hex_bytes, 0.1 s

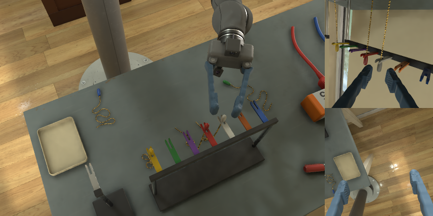R -430 445 185, 0 100 0, -96 0 -28, 124. L 130 536 275, -17 0 -99, 99 -1 -17, 28. Camera 732, 0 89 46, 100 0 0

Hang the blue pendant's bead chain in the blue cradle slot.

7FF8018008008008000007827BB7957FB89392CC64
